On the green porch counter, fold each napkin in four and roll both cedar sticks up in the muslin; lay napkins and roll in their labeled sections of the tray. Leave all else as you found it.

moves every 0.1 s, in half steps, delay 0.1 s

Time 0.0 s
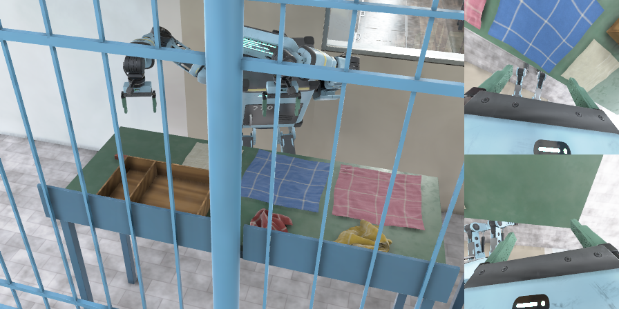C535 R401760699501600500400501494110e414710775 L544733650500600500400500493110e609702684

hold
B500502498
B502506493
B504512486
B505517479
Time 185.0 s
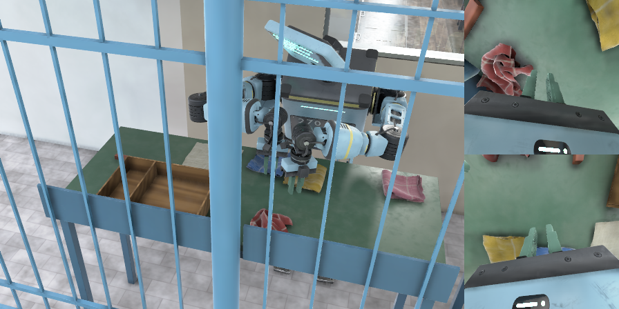C535 R533769606495599488401496511020e469726650 L554766574494600492593508537020e631725591

R499498470494490501500 L537498462496464499500
R499498468494490503503 L534498460497462505500
R501500467494490503500 L532500461497464507500
R501500467494490503500 L532500461497466507505
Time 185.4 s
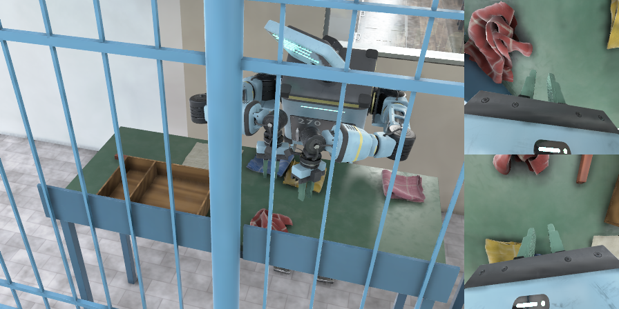C535 R534769599496599485400496502026e471726648 L562765565496599488579511561023e637725590

R501500467495490505500 L530500461497466507500e530494495
R503500467497490505505 L529502463497468507500e521496495
R503500467496490503500 L527502463499468506500e522504497
R505498467494492503500 L523502464499470506504e516502498
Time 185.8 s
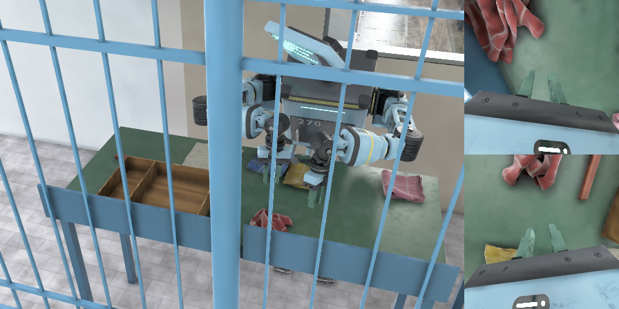C535 R534769592494598481400493495031e473727646 L568765557495599485561515578028e643724589

R506500471494492503500 L523502464497472505500
R504500471496492503503 L521502468497474505500
R504502473496494503500 L520504471499474504500
R506500473496494503500 L517502469499476504504
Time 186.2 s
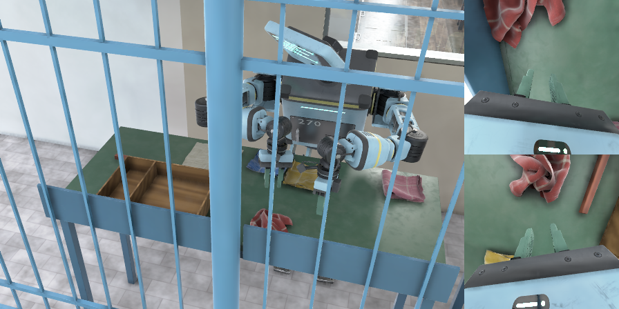C535 R535769585494597478401491489034e476726643 L573766550494598482542519589032e646725589

R506500473496492503500 L517504469499476504500
R504500475496494503500 L516504473499480504500
R502500486 L510502484498488502500
R501500496500498500503
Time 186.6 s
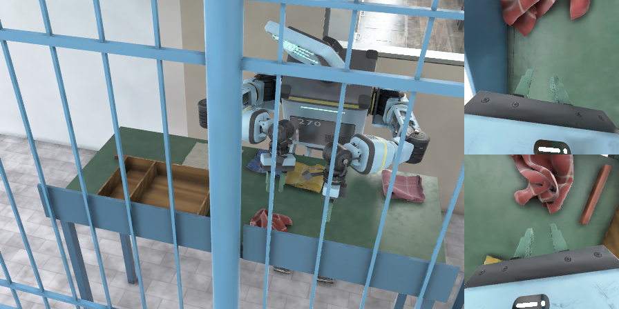C535 R536769580493597475402489485034e479726641 L577767544494598480527520594036e648726588

R500500500
hold
hold
hold
R503500495500496500507e504494497 L485502494496500501508
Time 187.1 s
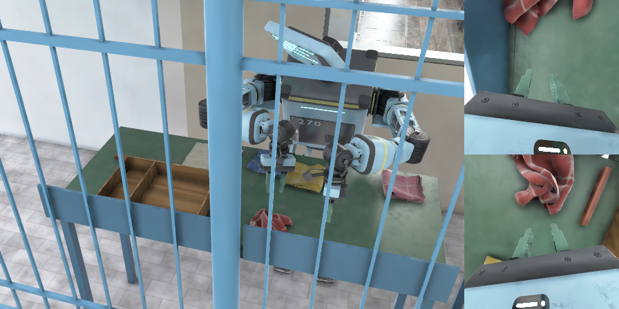C535 R536769580493597475402489484037e479727640 L577767544494598480526521594036e648726588

R507500491502492502519e507492495 L468504489494500501520
R510500486504490501500 L457506486492500503500
R511500482504488501511 L453506483490500504517
R511500482504488501500 L451508483488500504500
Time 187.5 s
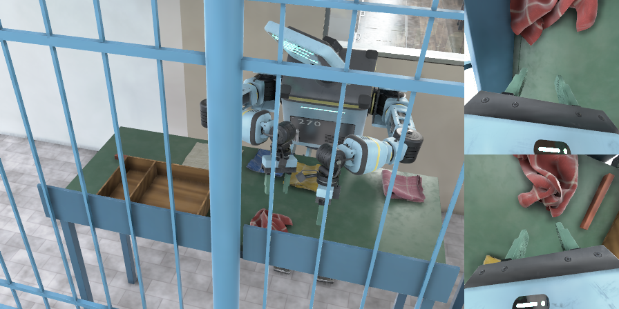C535 R538769578494597477403489478063e481725639 L570767542493597476526525593063e643726589

R512500484504488501508 L451506483488500502508
R508500487504488501500 L457506484490500502500
R508500489504490501500 L462504490492500503500
R505500493502494502500 L479504493
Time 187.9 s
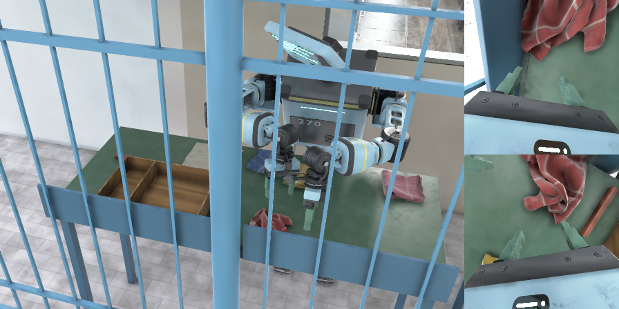C535 R540769574495598479406489469075e485725636 L560769538491594468525533591075e633727591

hold
hold
R500500500
L500500500500498500497
L502500500500490502500
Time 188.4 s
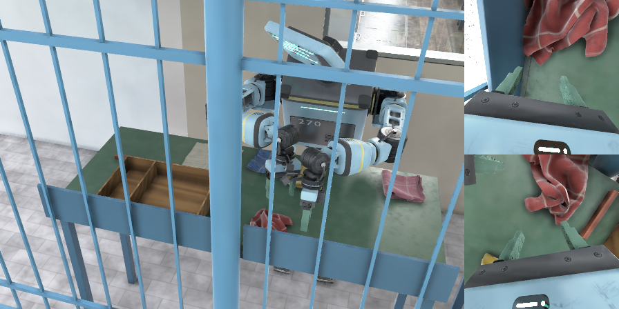C535 R541769574495598480406488467075e486725636 L558769537491594467525534591075e631727591

L504500497501484506500
L506500497501480508500
L506500497503478508495
L504502499503476508500e504496499
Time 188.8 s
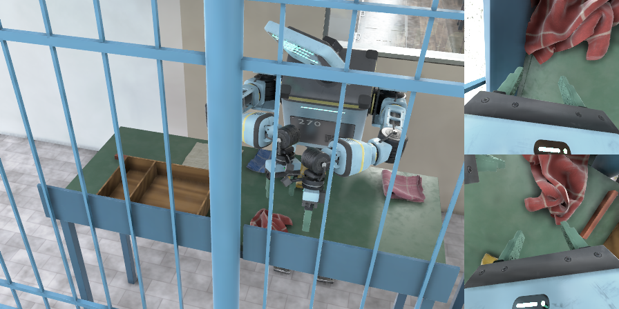C535 R541769574495598480406488467075e486725636 L559769537491594467514534593072e631728591

L504502499502476510497
L506502497502474510500
L506502497504472510497
L503504495504472510500
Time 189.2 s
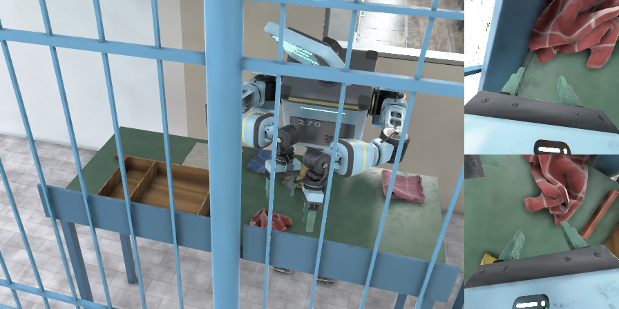C535 R541769574495598480406488467075e486726635 L560769537490594467495533594064e633728591

L501504496504470510496
L501504496504468510500
L502504498504468512496
L502504498504468512500
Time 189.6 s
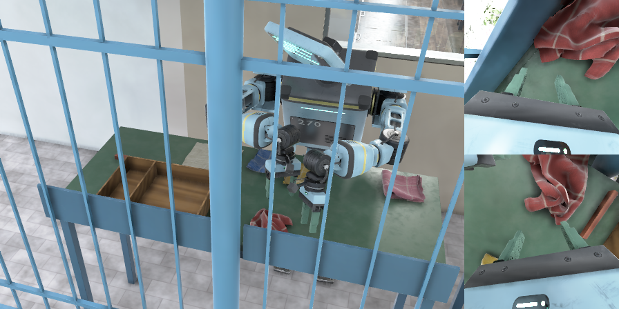C535 R541769574495598480406488468075e486726635 L561770536491594467471529591057e632729591

L501504496504466512496
L499504496504466512500
L499506496504466512497
L499506496504466512500e498502502
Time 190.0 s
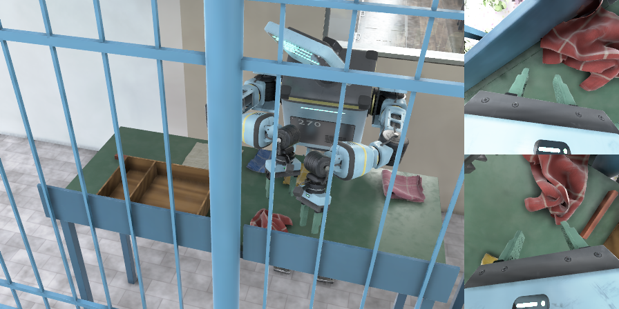C535 R541769574495598480406488467075e486726635 L561771535491594467447523581049e632730591

L498506498504466512497
L496506499506466511500
L495508497506468511497
L495504495504468512500
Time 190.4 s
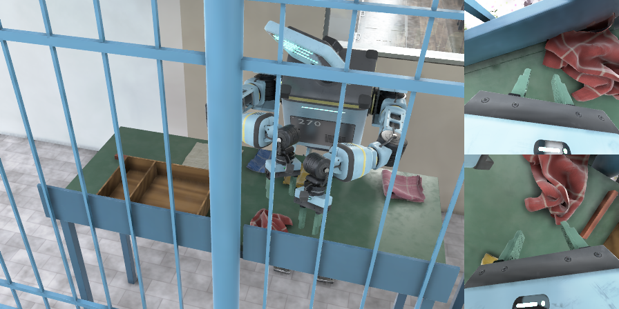C535 R541769574495598480406488467075e486725636 L560773535491594468426515565043e631731591

L495506497504470512500
L495508497506472509500
L493510497506474509495
L493510495504474510500
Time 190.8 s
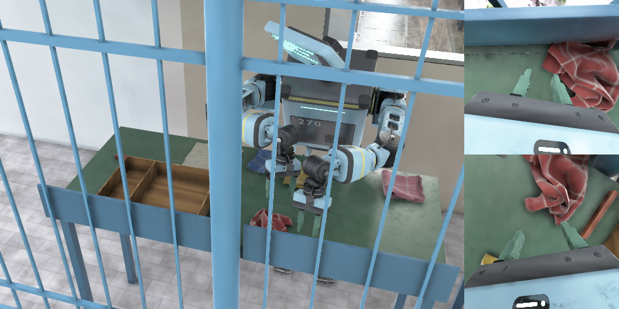C535 R541769574495598480406488467075e486725636 L559774534491595470412506547040e629732592

L493510495503476508500
L493512495503478506500
L491516495503478506496
L493528491505480503500
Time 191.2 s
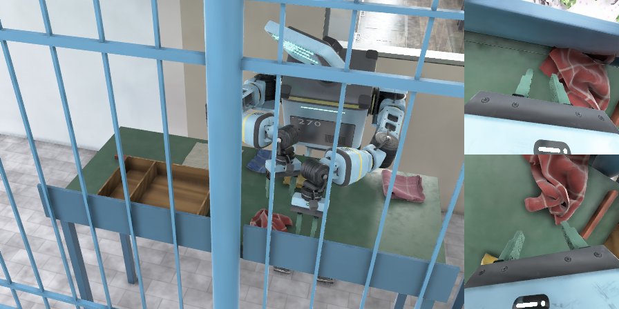C535 R541769574495598480406488468075e486725636 L558776533490595470405500530035e626734593

L492536489504484501500
L493526493
hold
L500500500
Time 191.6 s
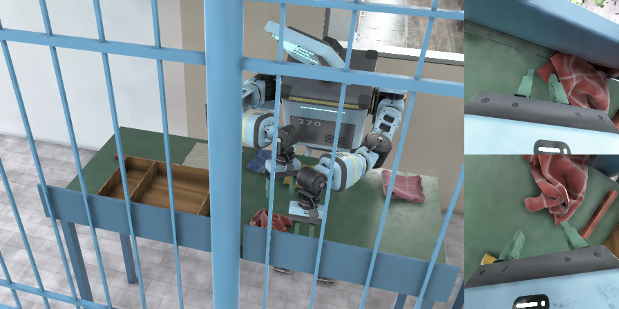C535 R540769574495598480406488468075e486725636 L556782531492596472402498519031e620736595

L502500500500500500500
L500502500
L500510498
L499520494
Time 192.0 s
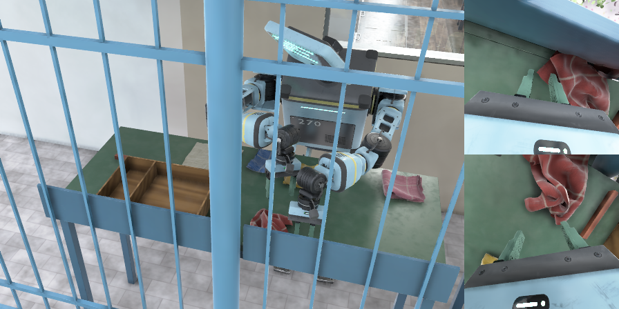C535 R541769574495598480406488467075e486725636 L556782531492596472402498519031e620736595

L499526492
L499524492
hold
L500504498
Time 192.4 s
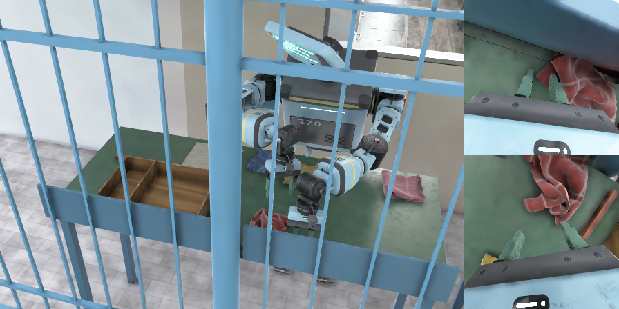C535 R540769574495598480406488468075e486725636 L556787529492596472402498519031e618738596

L500500500
hold
hold
hold
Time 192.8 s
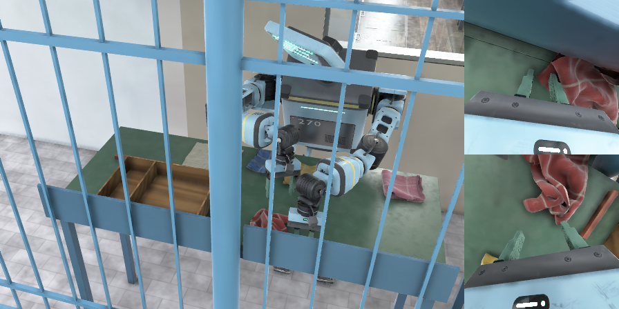C535 R541769574495598480406488467075e486725636 L556788529492596472402498519031e618738596

L500502500
hold
L500504498
L500504498
L498504498
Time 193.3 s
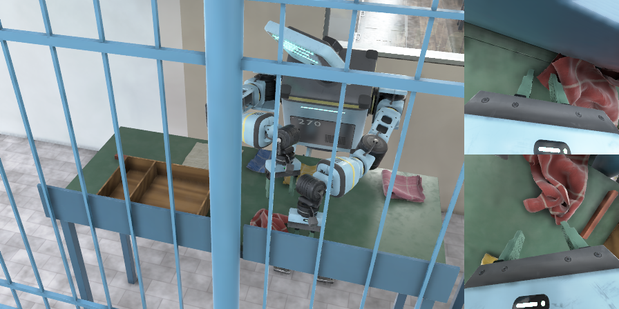C535 R541769574495598480406488467075e486725636 L556788529492596472402498519031e617738597

L500504500
L500504500
L500504498500498500497
hold
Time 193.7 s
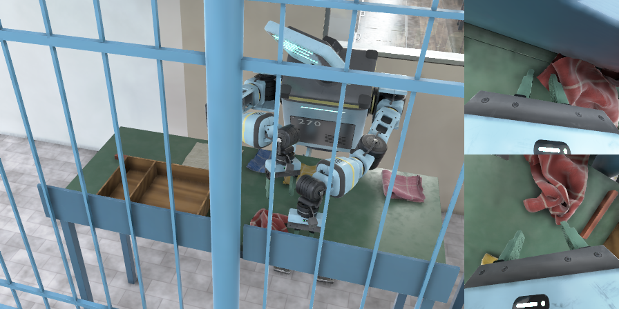C535 R541769574495598480406488468075e486725636 L556788529492596472402497519031e617739597

L498504500500500500496
L498504500
L496504501500500500496
hold
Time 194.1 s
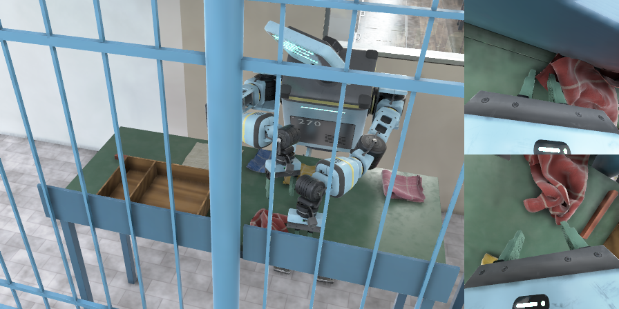C535 R541769574495598480406488467075e486725636 L555788529492595471402497519021e616738597

L496506501500500500495
L496504501
L496504501502500498497
hold
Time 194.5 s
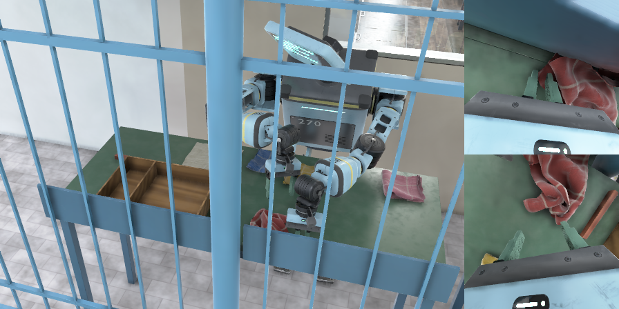C535 R541769574495598480406488467075e486725636 L554788529492595471402497519013e615738597

L494504503500500500494
L492504503500500500494
L492504501500500500495
hold
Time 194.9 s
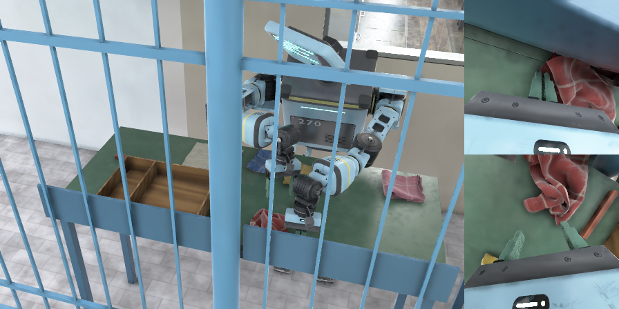C535 R541769574495598480406488467075e486725636 L553788529492596471402497519000e613738599

hold
hold
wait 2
L500504500500498498500
L500504500497496494500
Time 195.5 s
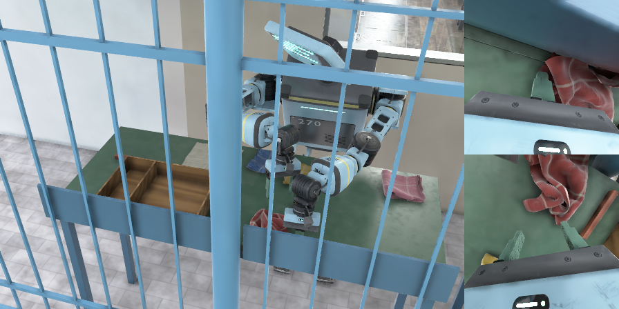C535 R541769574495598480406488467075e486725636 L553788529492595471402497519000e612737599

L500504500494496491500
L500506502494498489500
L505506503
L509506507501500496500
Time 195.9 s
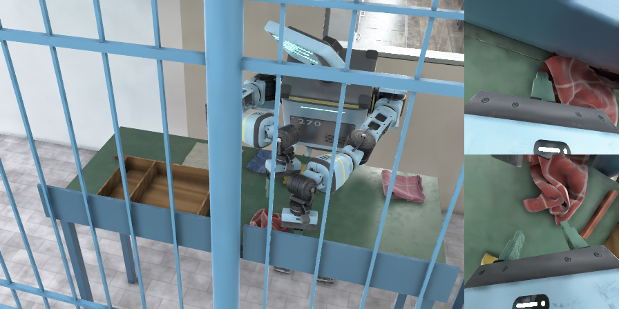C535 R540769574495598480406488468075e486725636 L553788530499595468402504517000e608737601

L515506506
L521506507502502498500
L528508508504502497500
L532508509504502499500
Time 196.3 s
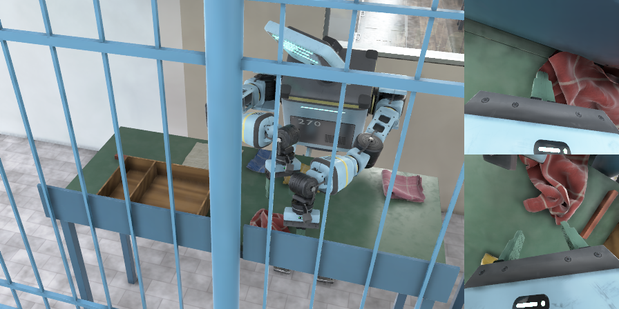C535 R540769574495598480406488468075e486725636 L556788531500595468402505518000e614738598

L534508511504502499500
L532508511504504497500
L528510510
L526510510504502497500
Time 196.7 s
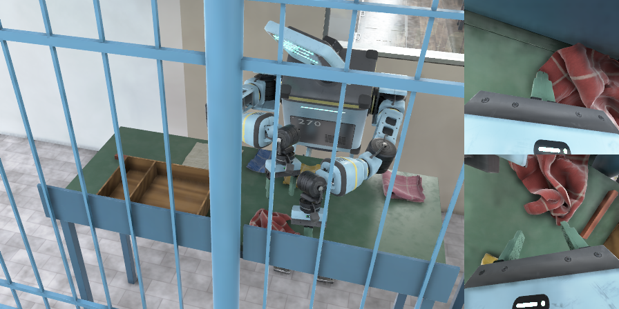C535 R541769574495598480406488467075e486725636 L562788533499595470402506520000e625740594

L526510510504504497500
L526510508504504499500
L523508506504502499500
L521508507504502497500
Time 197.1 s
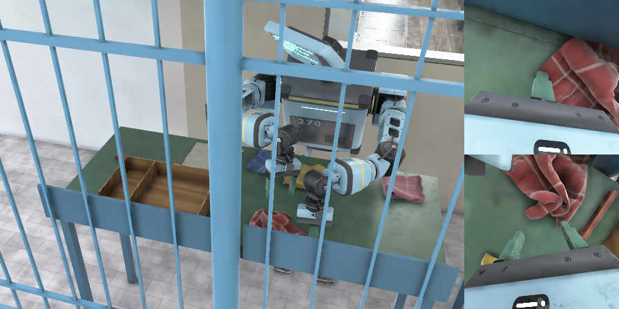C535 R541769574495598480406488467075e486725636 L566788535499596472403505523000e632742591

L518510509504502497500
L519510507504502497500
L515510506
hold
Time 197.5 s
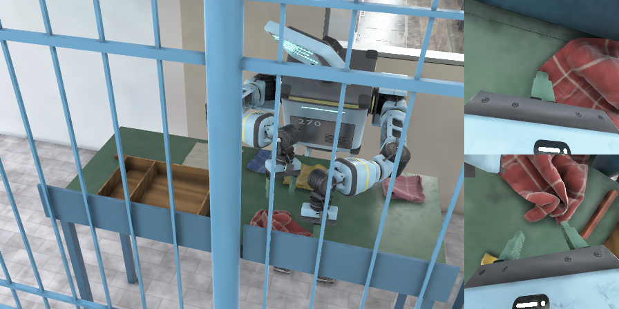C535 R541769574495598480406488468075e486725636 L570788537499596473403506525000e636742591

hold
hold
L500494500504498501510
L502486502509494503512
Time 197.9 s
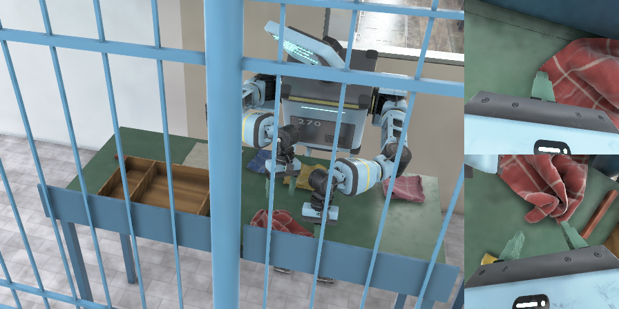C535 R541769574495598480406488468075e486725636 L570788537499597474403506524000e637742590

L500482502509486503500
L499484504509480503513
L496486503510474502500
L494488501510470502512
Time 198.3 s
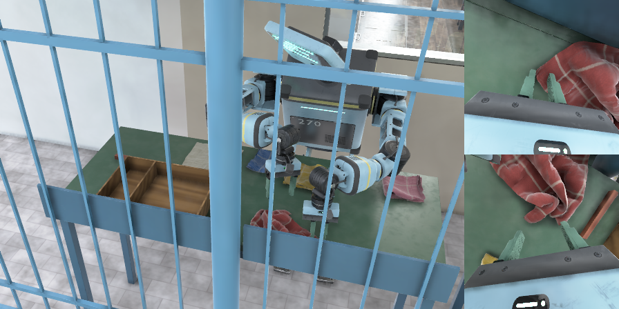C535 R541769574495598480406488467075e486725636 L570785538499598480401502513025e635741591

L492490503509470503500
L492492503509472505509
L494496503509474505500
L494498503509480503500
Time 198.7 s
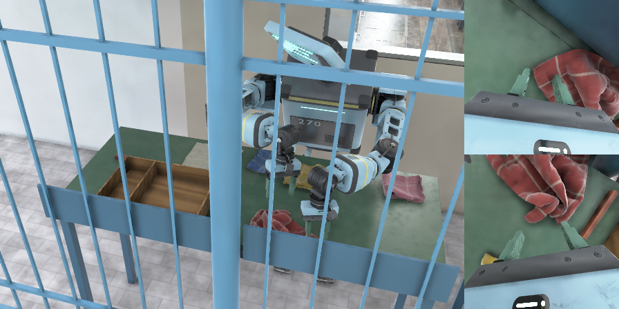C535 R541769574495598480406488467075e486725636 L569783538500599487400499491046e629739592

L496500501504488499500
hold
hold
hold
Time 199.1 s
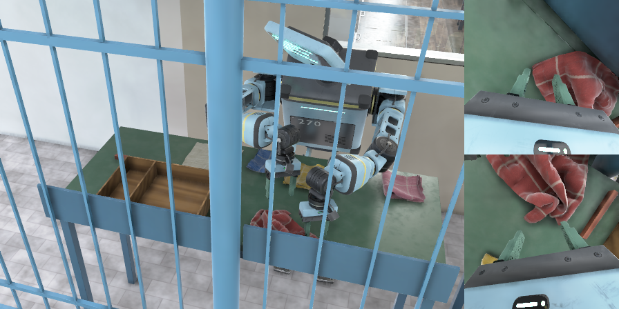C535 R540769574495598480406488467075e486725636 L568783538501600490401499484046e626738593

R500500502501508496497 L500500498500494500500
R499502504501516492495 L500500498500488500500
R499502504501520492500 L500502500498484500500
R499502504502520490496 L502502500498482500500
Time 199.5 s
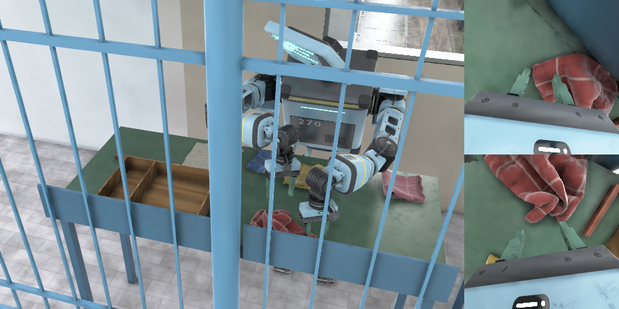C535 R540769574497598481404492475070e485726636 L568783538501599490402499478046e626738593

R501502504502524488500 L502504498500480498500
R499504504502526488496 L500506498500478498500
R499504506502526488500 L500506498500478498500
R501504504504528485495 L502508498500478498500
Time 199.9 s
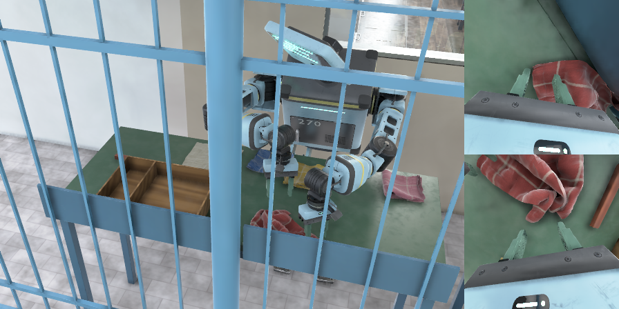C535 R540770575502598483400501492062e484728637 L568784538504599489407500463046e624738594

R501504504504528485500 L502508498500482498500
R498506502504526487497 L502510498500488500500
R500506502504522487500 L502512498
R500508502506520489496 L502516498
